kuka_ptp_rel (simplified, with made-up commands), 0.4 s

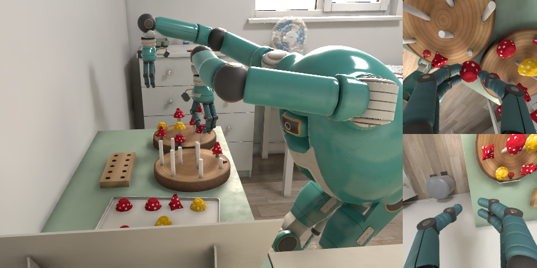R joints 106 98 -63 75 100 -104 -68, 506 -526 203, -1 0 -100, 29 96 0, 28, tips 0 -23 146, 12 22 146, -12 22 146. L joints 129 10 -73 79 -84 93 29, 383 -189 117, 0 2 -100, 38 -93 -1, 31, tips 0 25 145, 12 -23 147, -12 -23 147. Torso joints 352. Base. Camera 677 874 528, -24 -90 -37, -96 27 -1

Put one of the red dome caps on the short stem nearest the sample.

R: GRIP(27.9)
L: PTP_REL {A1 -1.70, A2 -0.41, A3 -1.49, A4 0.34, A5 -1.47, A6 -1.58, A7 0.14}
L: GRIP(16.4)
